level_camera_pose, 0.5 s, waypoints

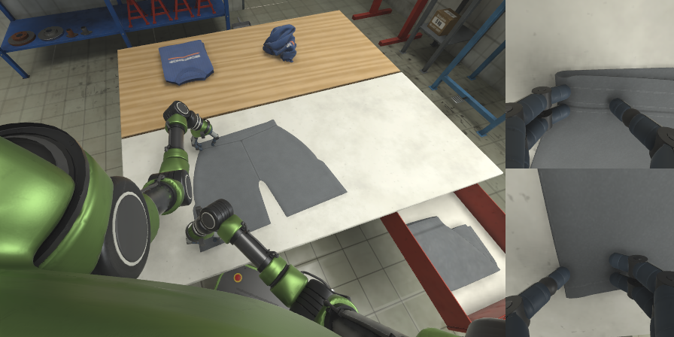R -170 846 184, 0 100 0, 96 0 28, 42, tips 0 -30 145, 12 29 146, -12 29 146. L -215 845 610, 0 100 0, 96 0 26, 41, tips 0 30 145, 12 -28 146, -12 -28 146. Base. Head 20 60. Camera 1664, 0 87 50, 100 0 0
R457711296500600500596500528042t500500500i500500500m500500500 L446711402500600500596500526041t500500500i500500500m500500500 B500500500 E500500

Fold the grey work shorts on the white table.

R459712296500600500596500528025t500510500i500493500m500493500 L447712403500600500596500526016t500491500i500506500m500506500
